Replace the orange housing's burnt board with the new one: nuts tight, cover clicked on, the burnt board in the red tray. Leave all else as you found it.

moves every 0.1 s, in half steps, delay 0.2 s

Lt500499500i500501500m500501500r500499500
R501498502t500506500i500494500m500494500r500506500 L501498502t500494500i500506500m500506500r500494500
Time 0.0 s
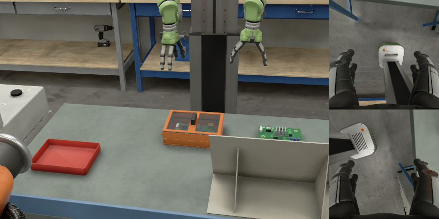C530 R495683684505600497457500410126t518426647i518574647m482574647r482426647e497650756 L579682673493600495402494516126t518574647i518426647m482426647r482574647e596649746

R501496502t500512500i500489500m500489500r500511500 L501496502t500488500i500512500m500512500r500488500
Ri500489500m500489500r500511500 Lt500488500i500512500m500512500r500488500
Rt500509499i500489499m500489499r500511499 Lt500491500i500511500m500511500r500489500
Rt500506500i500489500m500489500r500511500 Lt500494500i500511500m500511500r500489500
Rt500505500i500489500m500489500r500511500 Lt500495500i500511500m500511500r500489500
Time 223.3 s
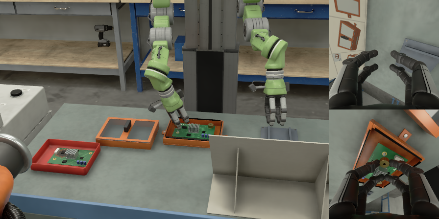C530 R500708591532594512464500593016t519485647i518517646m482506643r482494643e483647661 L583690558500593462501538593027t518521646i518479647m482479647r482521646e582641659

R501518502
R498514501498500501500m500499500r500501500
R498512501t500507497i500489496m500500499r500500501
R499512503t500506498i500491497m500501500r500499501
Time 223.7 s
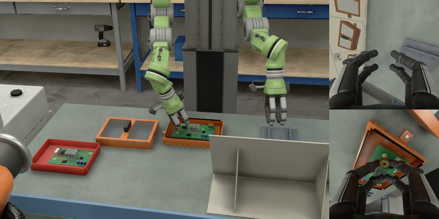C530 R500711591532594513464500593016t519485647i518517646m482507644r482493643e483648660 L583690558500593462501538593027t518521646i518479647m482479647r482521646e582641659

Rr500499500
R499502503500502500500
R501500502500510500500t500505498i500493498m500502501r500497501
R500498500500524500500t500504498i500494498m500503501r500496501
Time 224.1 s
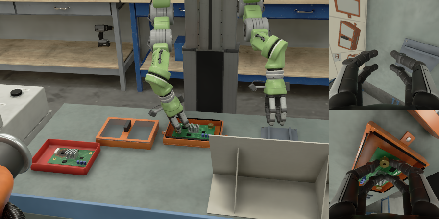C530 R500713591532594512464500593017t519485647i518517646m482508644r482493644e483649661 L583690558500593462501538593027t518521646i518479647m482479647r482521646e582641659

R501498497500544500500t500505498
R500500496498562501500t500506498i500493498m500501500r500497501
R500498493498582501500t500508497i500490497m500497499r500501500
R498498494499598498500t500509496i500486495m500493497r500506498
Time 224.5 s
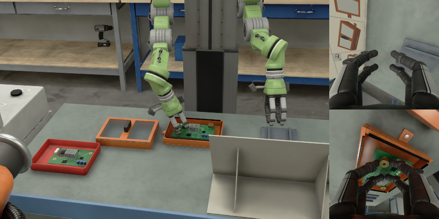C530 R500713590534594502493500600017t518484647i518518646m482510645r482490644e483650666 L583690558500593462501538593027t518521646i518479647m482479647r482521646e582641659

R496498493499604498500t500510496i500484494m500492497r500508497
R496500493500604500500t500511495i500484493
R494498494500606500500t500511496i500485494m500495498
R492498495497606499500t500510496m500496498r500504498
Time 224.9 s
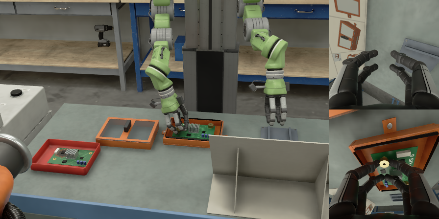C530 R500713587528594481554500584016t518485647i518517646m482506643r482493643e485653678 L583690558500593462501538593027t518521646i518479647m482479647r482521646e582641659

R492498498497606499500i500487495m500497498r500503498
R490498499500606500500m500497499r500503499
R489500502500606500500
R491498504500606500500t500511496i500486495m500496499r500504499
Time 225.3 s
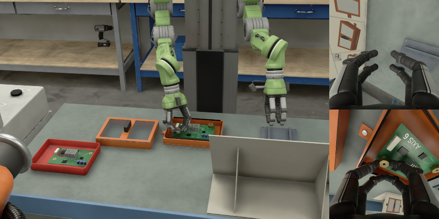C530 R497713586507594466598500522016t518484647i518517646m482506643r482493643e487652684 L583690558500593462501538593027t518521646i518479647m482479647r482521646e582641658

R492498505499608498500
R492498505499608498500
R494498509500608500500t500510497i500488496m500498499r500503499
R495498510500606500500t500509497i500489496m500499499r500501499
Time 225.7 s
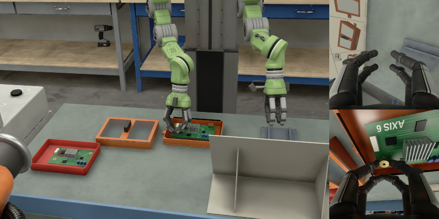C530 R494714587479594473579500439016t518484647i518517646m482506643r482493643e490650679 L583690558500593462501538593027t518521646i518479647m482479647r482521646e582641658

R495498510500606500500t500508497i500490497m500500499r500500499
R498500511499606498500t500507497i500492497m500502500r500498500
R500500512499608498500t500506498i500494498m500502501r500497501
R500498512501608497500t501507497i500492497m500500501r500500501
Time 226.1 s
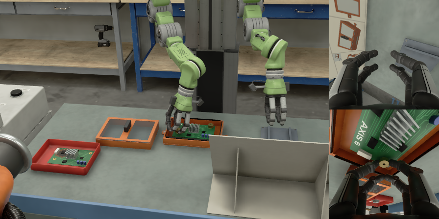C530 R493713589466594491524500403017t518484647i518517646m482507643r482493643e494644667 L583690558500593462501538593027t518521646i518479647m482479647r482521646e582641659

R503498512501608497500t501511495i499488495m500495498r500505498
R505498511501606497500t501512495i499486495m500494497r500507497
R506498510501608497500i499487495r500505498
R507498507501608497500i499486495m500495498r500505498
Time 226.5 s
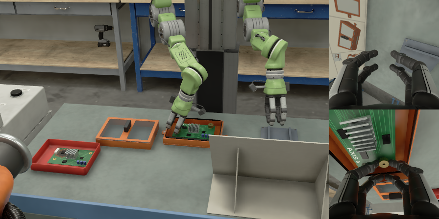C530 R493714592470594517449499414016t518484647i518517646m482507643r482493643e495636653 L583690558500593462501538593027t518521646i518479647m482479647r482521646e582641659

R509498506499608498500t500512496i499484494m500494498r500506498
R509498503499606498500t500512495r500506497
R508498502501596497500
R507498500501582497500t500511496i499486495m500496498r500504498
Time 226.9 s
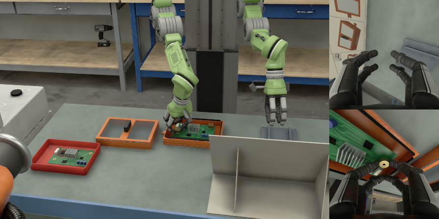C530 R496714594494594533401499484016t518485647i518517646m482506643r482494643e491631646 L583690558500593462501538593027t518521646i518479647m482479647r482521646e582641659

R506498501499564498500t500510497i499487496m500497499r500502499
R503498501499546498500t500509497i499488496m500498499
R501498502501524497500i499489496m500499500r500501500
Rt500507497i499490496m500501500r500499500
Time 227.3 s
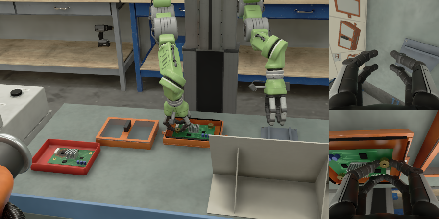C530 R498714593510594532405499532016t518485647i518517646m482506643r482493643e488631647 L583690558500593462501538593027t518521646i518479647m482479647r482521646e582641659

R499500503500502500500t500506498i499492498m500503501r500498501
Rt500505498i499494498m500504501r500497501
R499498503i499494498r500497501
Rt500504498i499495498m500501500r500499500
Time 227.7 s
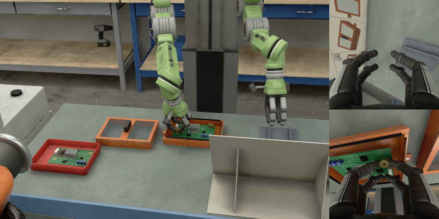C530 R498714593512594532407500536017t518484647i518517647m482508644r482492644e487631647 L583690558500593462501538593027t518521646i518479647m482479647r482521646e582641659

Rt500501500i500498500m500499500r500501500e499506498
R499496503t500499500i500501500
R499494503t500499500i500501500m500500499r500500499
R499494503t500498500i500502500m500502500r500498500
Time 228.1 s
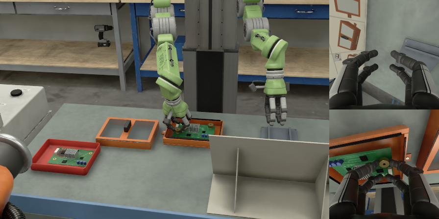C530 R498714593512594532407500536018t518484647i518518647m482509644r482491644e487632648 L583690558500593462501538593027t518521646i518479647m482479647r482521646e582641659

R499490503t500498500i500502500m500503500r500497500e500506500 Le501498497
R499484503500498500500t500495500i500505500m500508501r500492501
R501478502498492497500i500504500m500509502r500491502
R501478502497480492500i500502500m500509502r500491502
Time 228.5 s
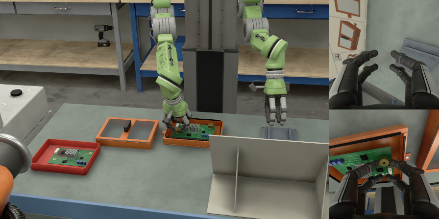C530 R498712593512594532407500536023t518481647i518520647m482511644r482489644e487633648 L583690558500593462501537593027t518521646i518479647m482479647r482521646e582641659

R498480501493462485500m500506502r500494502
R498484501490442478500m500504501r500496501
R501490502486422471500
R501494502483406466500m500502500
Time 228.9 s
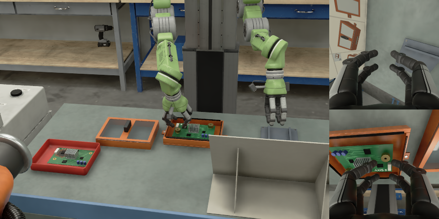C530 R498707593513594530401511509030t518477647i518523647m482521646r482479646e487632650 L583690558500593462501538593027t518521646i518479647m482479647r482521646e582641659

R499496503480400465500r500499500
R501498502480398465500
R501500502478398466500
R500500500479398468500
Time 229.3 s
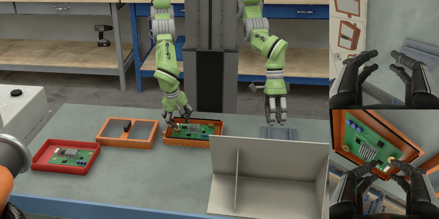C530 R498707593516595528419528449030t518477647i518523647m482522646r482478646e486636652 L583690558500593462501538593027t518521646i518479647m482479647r482521646e582641659

R500500500478398469500
R500498500477398467500
R499500503477398467500
R499500503476398470500
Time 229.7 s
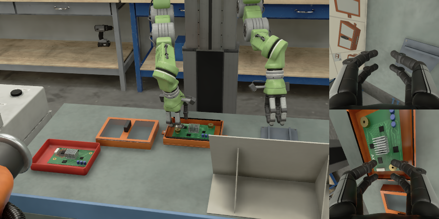C530 R499707592518595525484528405030t518477647i518523647m482523646r482478646e486641654 L583690558500593462501538593027t518521646i518479647m482479647r482521646e582641659

R501498502474398471500
R503498501473398472500
R501500502473398472500
R501500502473398472500
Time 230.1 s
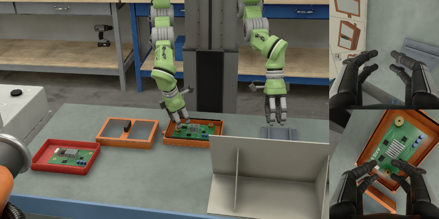C530 R499707592521595523558507418030t518477647i518523647m482523646r482478646e485646656 L583690558500593462501538593027t518521646i518479647m482479647r482521646e582641659

R500498500471398473500
R500498500469398475500
R501498502470398476500
R501498502469398477500
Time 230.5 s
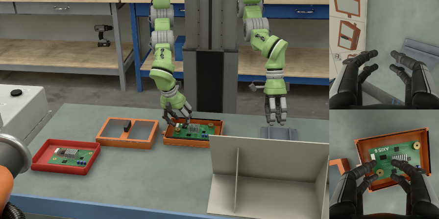C530 R499707592525595519597477491030t518477647i518523647m482523646r482478646e485651657 L583690558500593462501538593027t518521646i518479647m482479647r482521646e582641659

R501498502469398477500
R499500503469398477500
R500500500467398478500
R500500500465398479500
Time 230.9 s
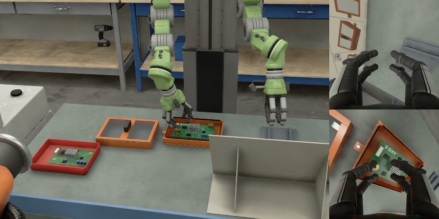C530 R500707592527595517571468563030t518477647i518523647m482523646r482478646e484655658 L583690558500593462501538593027t518521646i518479647m482479647r482521646e582641659

R501500502464398481500
R501502502464402481500
R501504502469414484500
R501508502475430487500
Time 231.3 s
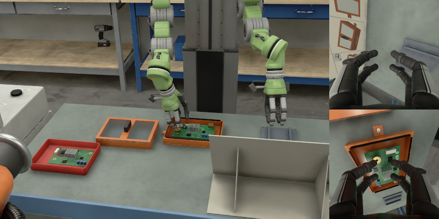C530 R500707591530594514513482597030t518477647i518523647m482523646r482478646e484659659 L583690558500593462501538593027t518521646i518479647m482479647r482521646e582641659

R501516502482452490500
R498520501488472493500
R498518501494486499500
R499516503t500504499i500497500m500498500r500503500
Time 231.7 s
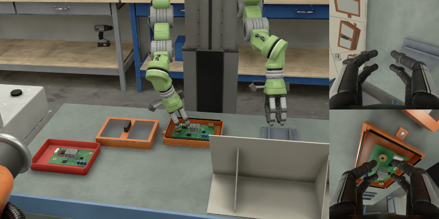C530 R500710591532594512466499594030t518477647i518523647m482523646r482478646e483662660 L583690558500593462501538593027t518521646i518479647m482479647r482521646e582641659

R499512503t500507499i500494500m500495500r500505500
R499508503
Rt500505500i500494500m500495500r500499500
R500502504500502500500t500499500i500499500m500495500
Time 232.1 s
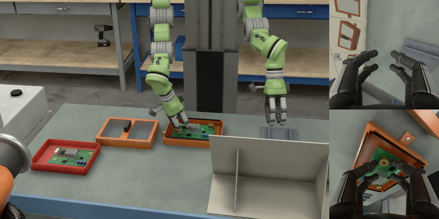C530 R500713591531594512464500593020t518483646i518519647m482519646r482480647e483662660 L583690558500593462501538593027t518521646i518479647m482479647r482521646e582641659

R500502504500510500500t500510496i500482493m500485494r500517494
R501502502500524500500t500522489i500467482m500470484r500535483
R502500499500544500500t500531482i500457472m500463474r500544473
R502500499500562500500t501528484m500474483r500537478
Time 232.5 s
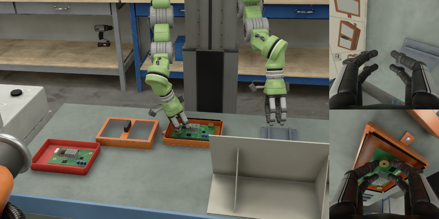C530 R500713591532594509472500596016t518485646i518517647m482504641r482485645e483663662 L583690558500593462501538593027t518521646i518479647m482479647r482521646e582641659

R500498496500582500500t501525486i500461476m500485491r500531481
R498498494499596498500t500521490i500467483m500490495r500524487
R497498495497604499500t500522489i500466481m500488493r500524486
R496498493500608500500t500521490i500468483m500489494r500522487
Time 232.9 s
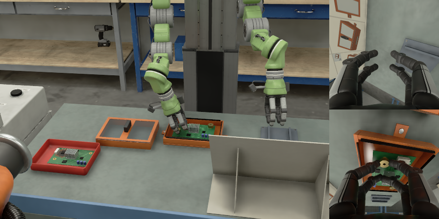C530 R500713589533594494518500598014t519486645i518516646m482499638r482490643e484667671 L583690558500593462501538593027t518521646i518479647m482479647r482521646e582641659

R494500494500608500500t500520490i500470484m500490495r500521488
R492498495499608498500t500519491i500471485m500491496r500519489
R492498498497608499500t500518491i500472486m500492496r500518490
R492498498498608501500t500518492i500473487m500493497
